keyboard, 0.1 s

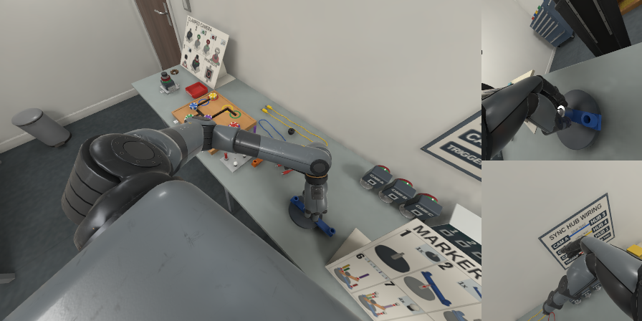R 489 136 114, -17 45 88, 98 12 13, 96, tips 17 -13 122, 29 106 123, 6 107 125, -18 107 121. L 245 588 166, 22 98 -1, 7 0 100, 19, tips 16 -27 124, 25 -63 125, 6 -63 125, -14 -43 56. Base. Head 37 57. Camera 636, 0 84 54, 100 0 0

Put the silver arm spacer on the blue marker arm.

L> x14 thumb -1 5 1 index 0 -3 1 middle 0 -2 1
